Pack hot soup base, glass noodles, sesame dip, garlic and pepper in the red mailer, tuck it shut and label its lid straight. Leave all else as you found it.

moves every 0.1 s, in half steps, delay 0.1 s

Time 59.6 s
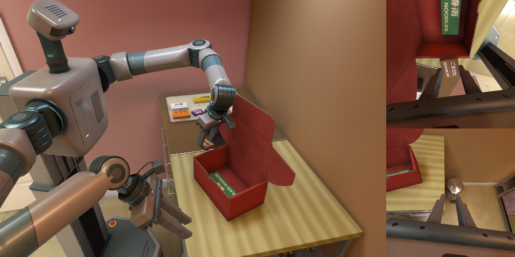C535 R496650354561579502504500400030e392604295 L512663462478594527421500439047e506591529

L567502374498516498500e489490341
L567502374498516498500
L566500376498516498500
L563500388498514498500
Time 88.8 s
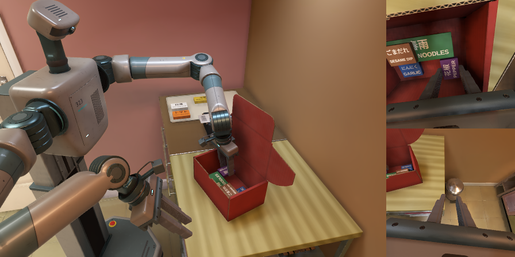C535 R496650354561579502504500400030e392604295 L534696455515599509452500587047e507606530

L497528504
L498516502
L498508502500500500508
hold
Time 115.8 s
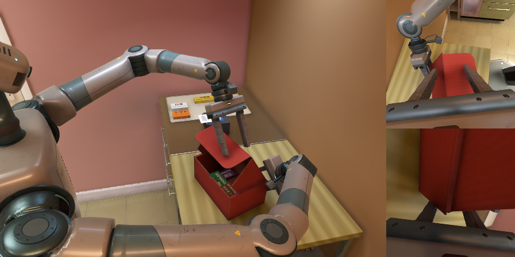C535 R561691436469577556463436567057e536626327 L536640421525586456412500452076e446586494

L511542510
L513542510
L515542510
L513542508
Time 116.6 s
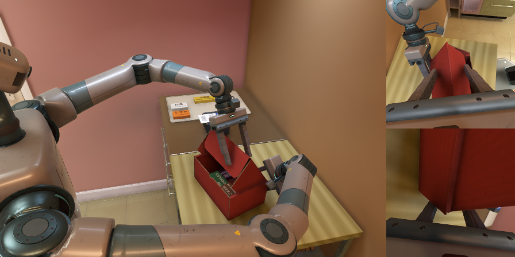C535 R561691436469577556463436567057e536626327 L539653423524586456412500452077e448594494

L492526497
L491528495
L489526494
L485526492
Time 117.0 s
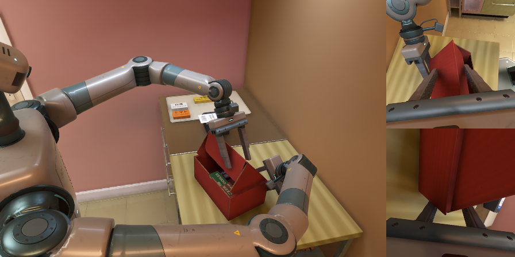C535 R561691436469577556463436567057e536626327 L539657423526586456412501452075e447596495

L481524491
L479518489
L477516489e500500500
L476514486e498502502
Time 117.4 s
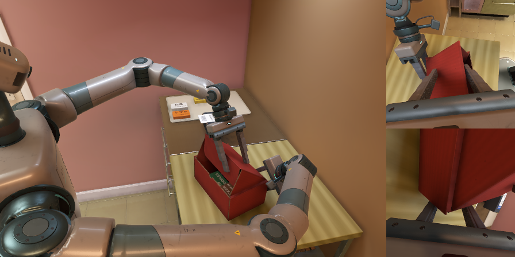C535 R561691436469577556463436567057e536626327 L538660422526586456412502452076e447598496

L475514488
L475516488
L475518488
L478520487499500504509
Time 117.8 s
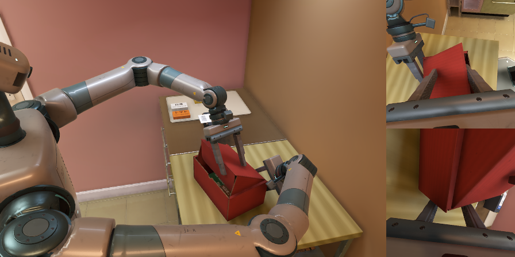C535 R561691436469577556463436567057e536626327 L535662421526586457412502452077e446597497

L476522486
L478524487497502508510
L479526489
L485524492
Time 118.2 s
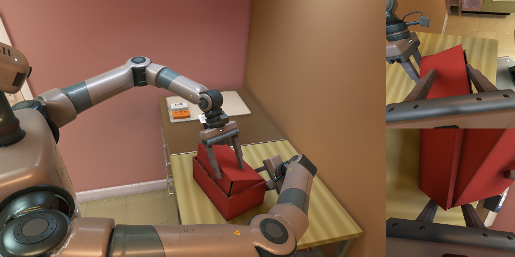C535 R561691436469577556463436567057e536626327 L532665419527586457412503452089e445598497

L487526492
L489528494
L491528495
L493528495499500504503
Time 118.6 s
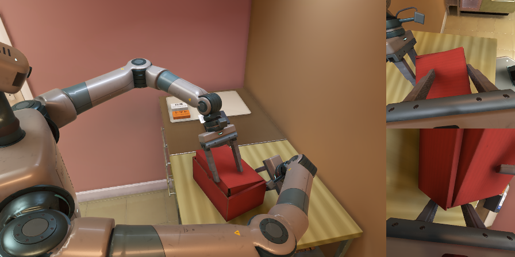C535 R561691436469577556463436567057e536626327 L531668419526586457412503452090e444600498

L494526497
L498522498
L498514498
hold
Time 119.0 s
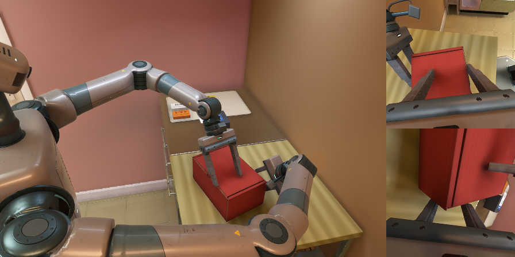C535 R561691436469577556463436567057e536626327 L530672418525587457412502452092e445602498

hold
hold
L498508498500500502506
hold
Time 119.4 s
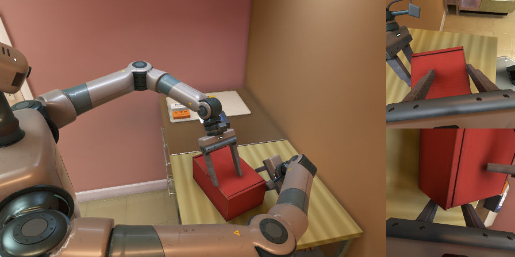C535 R561691436469577556463436567057e536626327 L530672418525586456412501452092e445602497

hold
hold
R498498500 L496506497500500500507
L496508497
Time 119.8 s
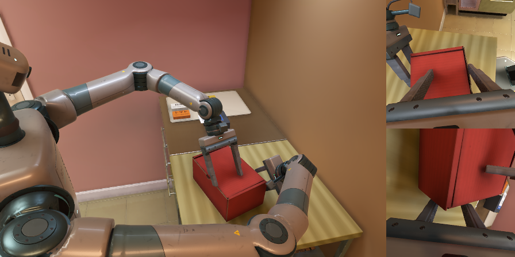C535 R561691436469577556463436567057e536626327 L530672419524586456412500452098e445602497

hold
L496510497
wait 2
L496510497502500500493
hold
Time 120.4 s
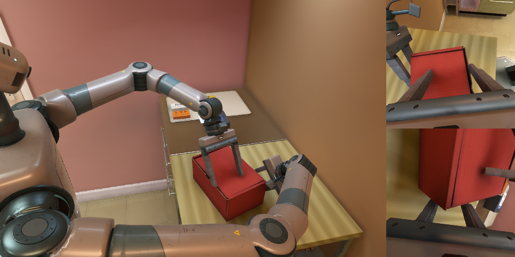C535 R561691436469577556463436567057e536626327 L530672419524586455412500452104e445603497

hold
hold
L498510498502500498493
hold
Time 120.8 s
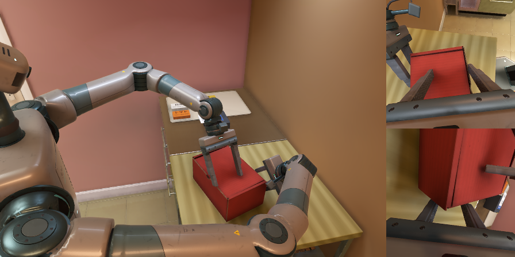C535 R561691436469577556463436567057e536626327 L530672418524586456412499452092e445603497

hold
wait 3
L495486505
L490460517500496498460
L482436544494486497460
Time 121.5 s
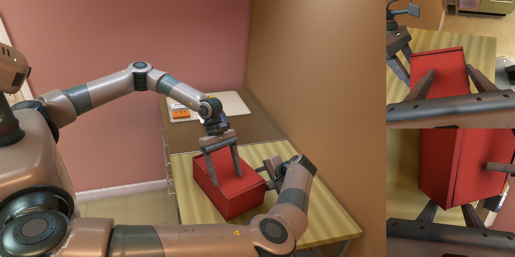C535 R561691436469577556463436567057e536626327 L530672419523587456412499452091e445603497

R498492498 L474422571486472498460
R507476493 L465440600476456499484e396492574
R520452489 L465464618469444502500e377510579
R527420482500502500500 L465486628464438501500e372526574
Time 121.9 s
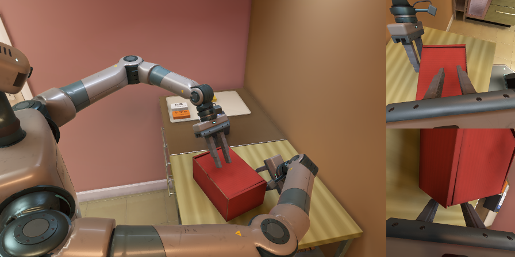C535 R562689435469577556463436567057e536626327 L526661430532583454421496438035e435599505

R528392476 L469494631461434502500
R523372467500500498500 L470498625459436502500
R522368459501496496460 L471500617457436502500
R533386438502488486460 L472506607453438501500
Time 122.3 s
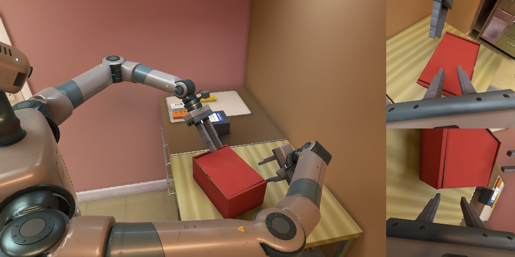C535 R567673432470577557463436567057e537618324 L521660452548573451448479417035e413602517

R548410420504478474460 L477510600451440503500
R563446400503468464475 L481516592447442502500
R570470391504460456500 L484518585445446502500
R573490385503456452500 L481522586443448500500
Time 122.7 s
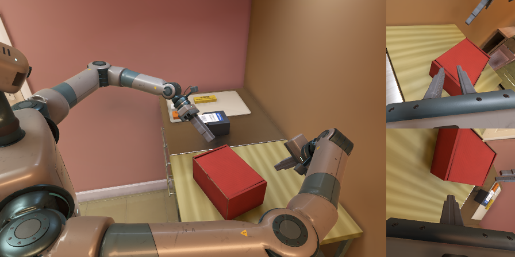C535 R575659419475580554446442561000e539609316 L518662468564560452478454414035e395610522

R575494384503454452500 L478526594443450500500
R573496383501454452500 L474528607441452500500
R575496384499454453500 L469532619441456500500
R573496383497452453500 L465534628441460500500
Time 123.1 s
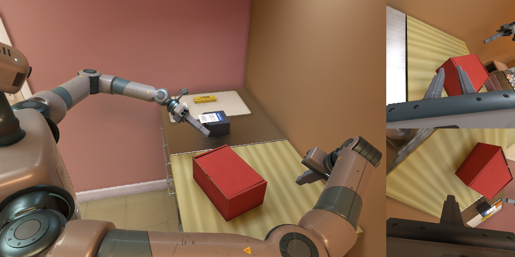C535 R588658400484585550419459542000e539607307 L515667484577544454501428431035e380619523

R575496384497452453500e498484461 L465534632446466498500
R575496384494452455500 L464532634448472498500
R573496387494454457500 L462532634452474497500
R563496402493460463500 L462530634452476495500
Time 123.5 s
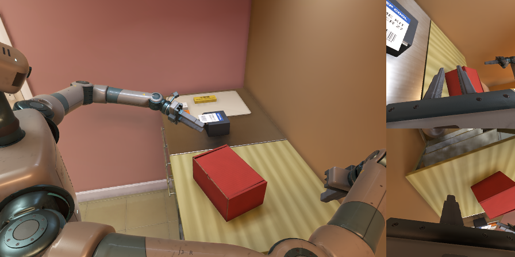C535 R600657382493589546403483519000e538605298 L509673506585531458511410457035e370632521

R547498424494468469500 L460532634454478495500
R529498452497480481500 L462532634454478495500e512544486
L463530630456478498500
L470526613462482497500
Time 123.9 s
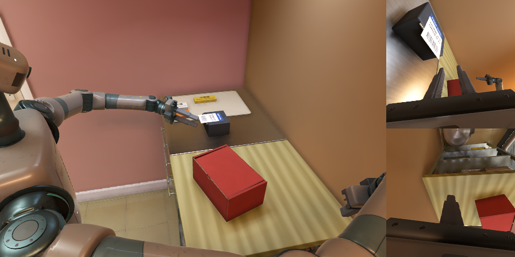C535 R608657370500590543400499502000e537603293 L503678528591518462513402484035e367641518

L475520587470486498500
L484512552482490499500
hold
hold
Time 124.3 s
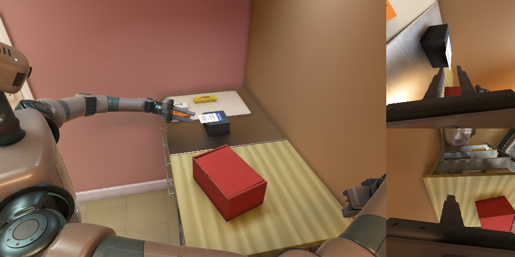C535 R608657370500591542400500501000e537603293 L499682542594512467513401501035e371645517

hold
hold
hold
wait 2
L499498496
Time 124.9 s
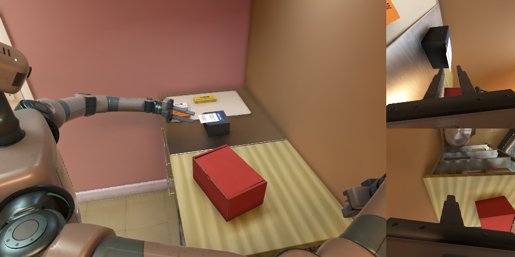C535 R608657370500591542400500501000e537603293 L499682543594512468513401502035e370645517

hold
L501498496
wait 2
L514498502
L530498504498502500500
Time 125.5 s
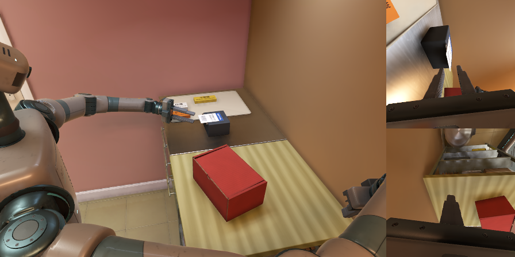C535 R608657370500591542400500501000e537603293 L499682542594512468513401502035e371645517

L542498506
L543500508
L542502506
L536504505
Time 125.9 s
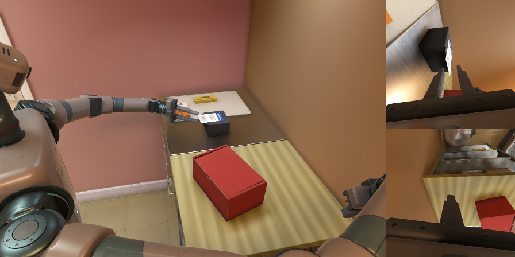C535 R608657370500591542400500501000e537603293 L505682544594511467513401503035e378646516

L526500504
L512500500
hold
hold
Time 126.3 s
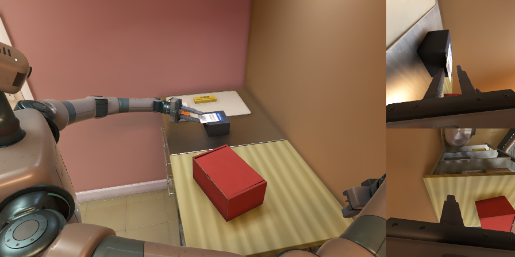C535 R608657370500591542400500501000e537603293 L510683545594511467513401503035e384647515

L498496498500500500465
hold
hold
hold
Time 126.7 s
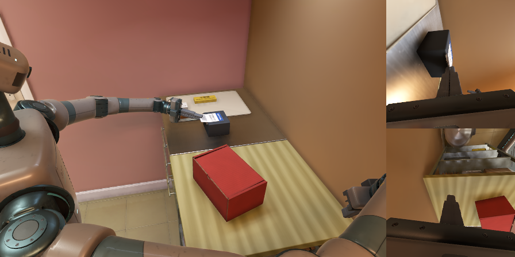C535 R608657370500591542400500501000e537603293 L510683545594512467513401503000e384647515

hold
hold
L498472498
L498442498
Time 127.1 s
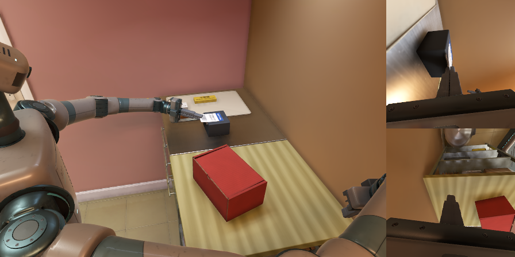C535 R608657370500591542400500501000e537603293 L510683545594512467513401503000e384647515

L499402496
L499378490
L513378464
L528396433500502500500
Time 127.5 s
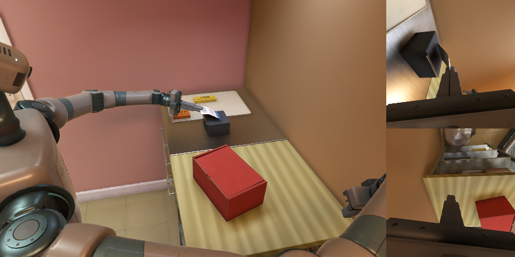C535 R608657370500591542400500501000e537603293 L511668544594512467513401503000e380641518

L547430400500504500500
L556458381500504500500
L562476367500506500500
L562484364
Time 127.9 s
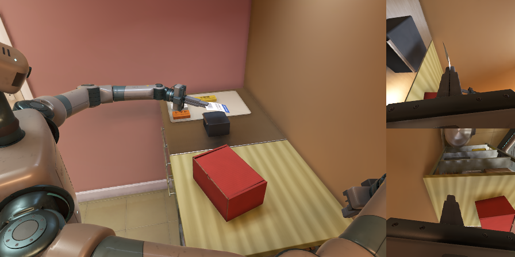C535 R608657370500591542400500501000e537603293 L518657529593512465514401502000e377635520

L562486364500506500500e543502496
L562484364500506498500e551500495
L562486364
L564488364500506500500
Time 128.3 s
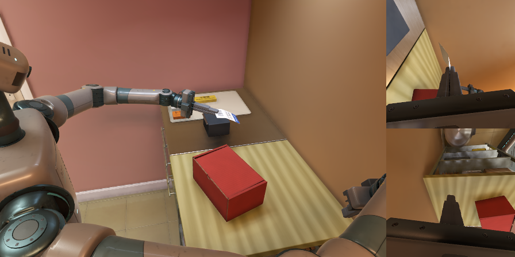C535 R608657370500591542400500501000e537603293 L529655507592512462514401502000e381635520

L564486366
L564486366500506500500
L562486364
L562486364500506500500
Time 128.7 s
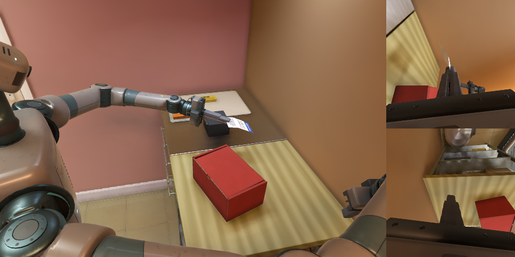C535 R608657370500591542400500501000e537603293 L540653485591512460514401502000e392634519

L562486364
L562486365500506500500
L562488365
L562486365500504500500
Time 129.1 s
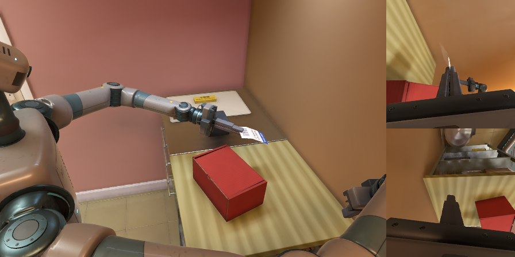C535 R608657370500591542400500501000e537603293 L550651463590512457513401502000e406632516

L562486365500504500500
L562486365502506500500
L562488365
L562486365502506500500
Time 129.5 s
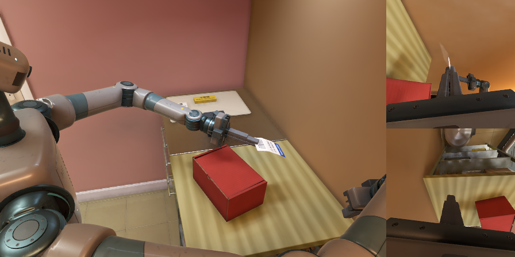C535 R608657370500591542400500501000e537603293 L561649441588512455514401501000e423629509

L562486365500504500500
L562486367500504500500
L562486367500504500500
L560486367500504500500
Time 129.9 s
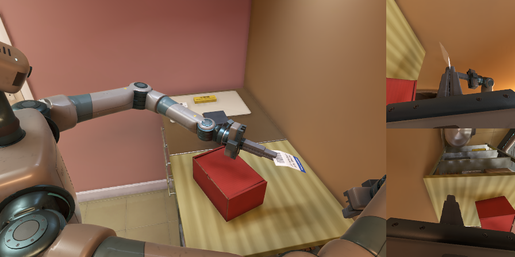C535 R608657369500591542400500501000e537603293 L572647419587512453514401500000e440625499

L560486367500504500500
L559486373500504500500
L548488390500504500500
L537490414
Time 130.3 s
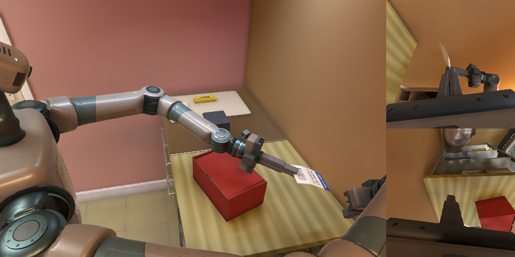C535 R609657369500591542400500501000e537603293 L582646398586512450514401500000e455623484

L522492449
hold
hold
hold
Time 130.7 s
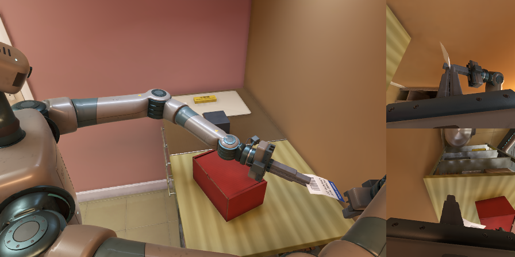C535 R609657369500591542400500501000e537603293 L586645389585512449514401500000e462623475

hold
hold
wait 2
L493496503
hold
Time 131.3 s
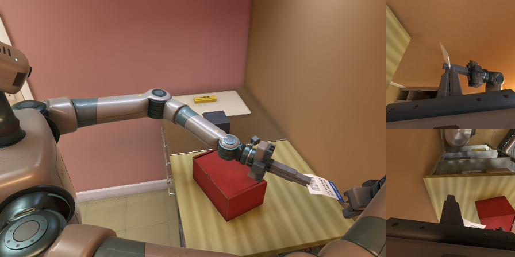C535 R609657369500591542400499501000e537603293 L586645389585512450514401500000e462622475

hold
hold
hold
B497499504
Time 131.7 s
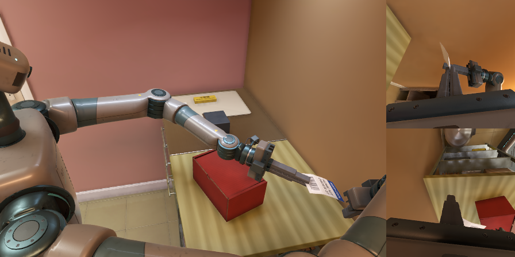C535 R608657369500591542400500501000e537603293 L586645389586512450514401500000e462622475

B490496514
B479492529
B468487544
L488492498 B458482556
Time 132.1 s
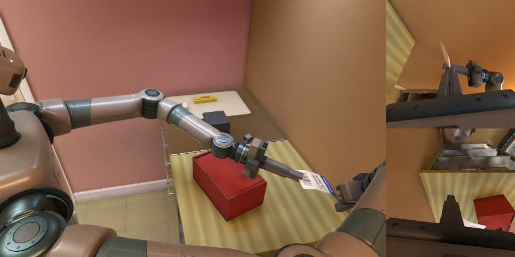C535 R604658378497591542400499496000e537603295 L581646396588512455514401501000e454622475

R490492497500500498500 B451478565
B447476572
B446475575
B447475574
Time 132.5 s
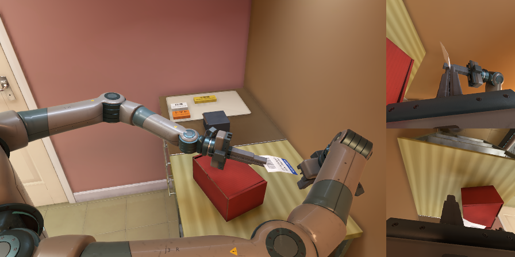C535 R582657400490590541403500476000e533603306 L555645413595512472513401503000e419622468

B451477569
B456480562
B464484551
B473489538
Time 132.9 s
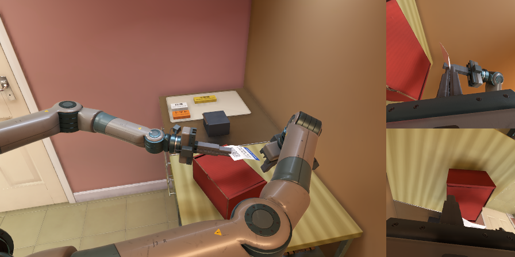C535 R558657419482591539409500458000e527603318 L529645427599512491512401506000e383623453

B484494522
hold
hold
hold
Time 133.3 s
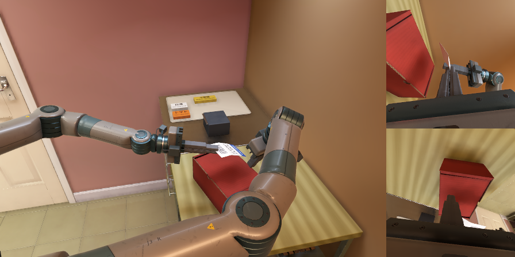C535 R550657423480591537412500453000e524603323 L521645430599512497512401507000e371623446

hold
hold
hold
hold
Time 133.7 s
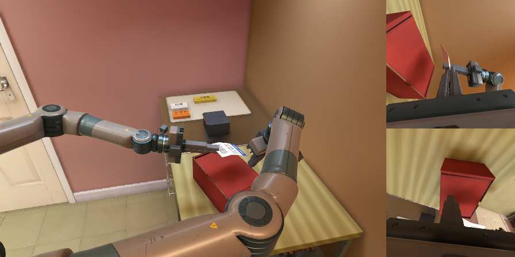C535 R550657424480591537412500453000e524603322 L521645430599512497512401507000e371622446

hold
hold
hold
hold
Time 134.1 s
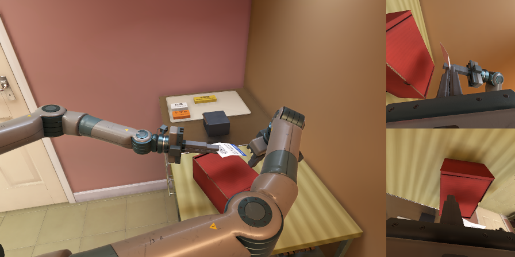C535 R550658424480591537412500453000e524603322 L521645430599512497512401507000e371622446

hold
hold
L496524499
L496550501
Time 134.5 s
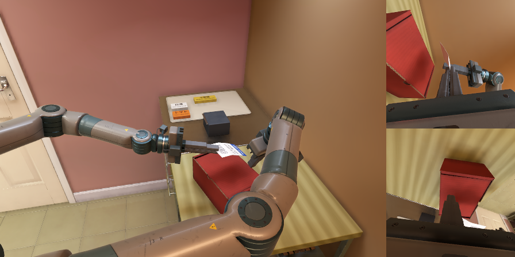C535 R550657423480590538412500453000e524603322 L521645430599512497512401507000e371622446

L496572501
L495570503
L494550501
hold
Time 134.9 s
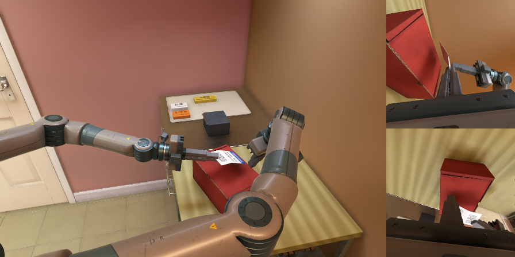C535 R550658423480591537412500453000e524603322 L521656430599512497512401507000e370632444

hold
hold
hold
R485502518 L500512502
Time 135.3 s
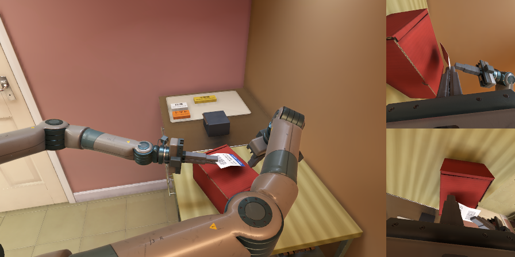C535 R550657423480590538412500453000e524603322 L521658430599512497512401507000e370636443

R472508538 L501524504
R456518568 L501536504
R445526587500498500500 L497540504
R445540589 L496538501
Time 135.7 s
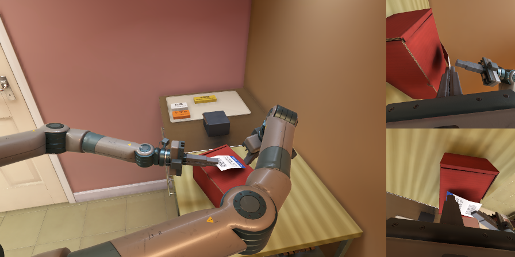C535 R546659430480590537412500453000e523604326 L521662431599512497512401507000e370639442

R453550576500498498500 L496536499
R467548548 L496522497
R480540523
R491528509
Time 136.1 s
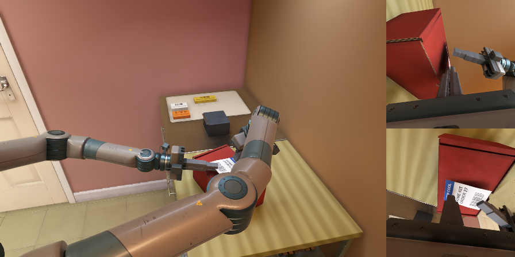C535 R540667442480591537412500452000e517607339 L521668431599512497512401507000e370645439

R494522501
R496520499 L496498499
R496518499
R496512499
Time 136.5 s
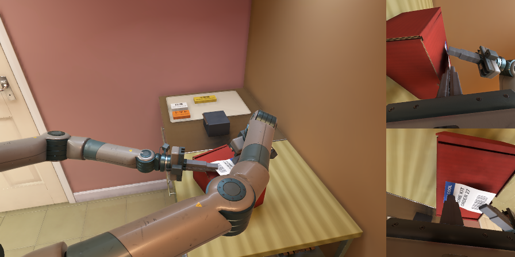C535 R539672443480591537412500452000e516610340 L521668431599512497512401507000e370646439

hold
hold
L498492500500500500514
L498488500
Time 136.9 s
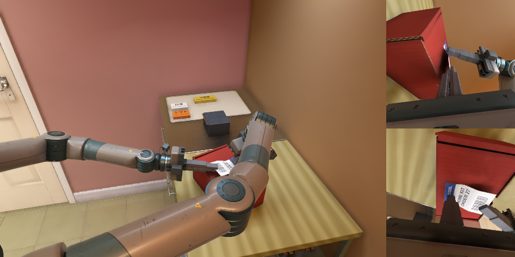C535 R539672443480590538412500452000e516610340 L521668431599512497512401507000e370646439

L498488502
L496492499
L481496491
L464496485
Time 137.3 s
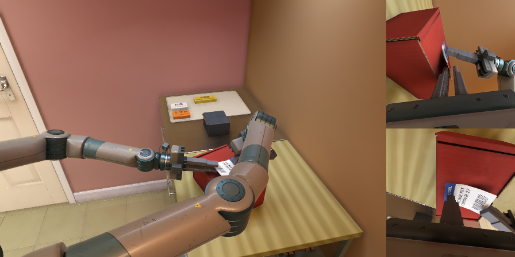C535 R539672443480590538412500452000e516610340 L521667431599512497512401507014e370644439

L449490487
L443480502
L442464536
R496504497 L444450569
